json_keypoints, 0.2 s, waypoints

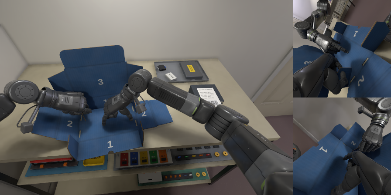R 477 20 13, 1 1 -100, -1 100 1, 70, tips 16 -13 122, 16 102 125, 6 44 75, -10 40 66, -22 39 59. L 527 152 42, 37 -6 -93, 16 99 0, 0, tips 21 -37 104, 19 -52 110, 7 -45 63, -10 -42 56, -22 -42 51. Base. Head -13 42. Camera 115 -17 527, 67 -16 -73, -22 -98 2
{"right": {"points": [475.9, 18.5, 133.4, 477.2, -25.2, 12.9, 476.7, 65.3, 14.0], "thumb": [15.6, -12.7, 122.2], "index": [15.6, 101.7, 124.7], "middle": [6.1, 43.9, 74.7], "ring": [-10.0, 40.2, 66.1], "little": [-21.6, 39.1, 59.5]}, "left": {"points": [482.3, 159.2, 152.8, 528.6, 161.6, 41.6, 525.4, 141.8, 41.7], "thumb": [21.3, -37.4, 103.9], "index": [18.8, -52.0, 109.9], "middle": [6.6, -44.8, 62.6], "ring": [-10.4, -41.9, 56.1], "little": [-21.8, -41.7, 50.9]}, "base": [0.0, 0.0, 0.000], "head": [-0.221, 0.727]}

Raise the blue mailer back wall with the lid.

{"right": {"points": [475.6, 17.8, 119.7, 475.7, -20.7, -0.1, 476.0, 55.1, -0.5], "thumb": [18.9, -8.6, 123.2], "index": [13.6, 90.7, 126.7], "middle": [6.1, 43.9, 74.8], "ring": [-10.0, 40.4, 66.3], "little": [-21.2, 39.0, 59.9]}, "left": {"points": [481.1, 158.3, 131.4, 527.4, 160.4, 20.2, 523.9, 140.1, 20.3], "thumb": [20.7, -58.3, 93.0], "index": [25.8, -28.1, 87.0], "middle": [6.6, -44.9, 62.5], "ring": [-10.5, -42.9, 55.7], "little": [-21.2, -41.1, 50.9]}, "base": [0.1, -0.1, 0.000]}
